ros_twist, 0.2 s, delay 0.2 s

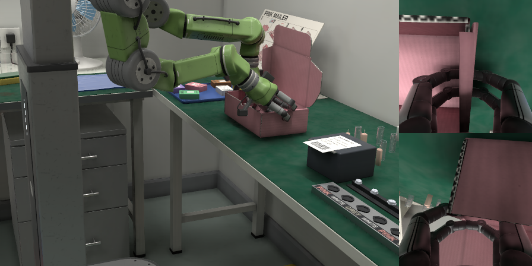R 525 -114 816, 76 -9 -64, -2 99 -15, 6, tips 18 -12 131, 18 10 131, -18 6 129, -18 -5 129. L 508 109 762, 0 0 -100, -3 100 0, 4, tips 18 11 128, 18 -9 129, -18 -9 129, -18 11 129. Base. Camera -286 -1436 1281, 36 88 -32, 93 -37 2

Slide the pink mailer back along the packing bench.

right_twist: {linear: {x: 0.006, y: 0.000, z: -0.004}, angular: {x: 0.00, y: 0.00, z: 0.00}}
right_gripper: {position: 0.000}
right_thumb: {thumb_x: 0.000, thumb_y: 0.000, thumb_z: 0.000}
right_index: {index_x: 0.000, index_y: 0.000, index_z: 0.000}
right_middle: {middle_x: 0.000, middle_y: 0.000, middle_z: 0.000}
right_ring: {ring_x: 0.000, ring_y: 0.000, ring_z: 0.000}
left_twist: {linear: {x: 0.005, y: 0.000, z: -0.004}, angular: {x: 0.00, y: 0.00, z: 0.00}}
left_gripper: {position: 0.000}
left_thumb: {thumb_x: 0.000, thumb_y: 0.000, thumb_z: 0.000}
left_index: {index_x: 0.000, index_y: 0.000, index_z: 0.000}
left_middle: {middle_x: 0.000, middle_y: 0.000, middle_z: 0.000}
left_ring: {ring_x: 0.000, ring_y: 0.000, ring_z: 0.000}
cmd_vel: {linear: {x: -0.002, y: 0.000}, angular: {z: 0.00}}
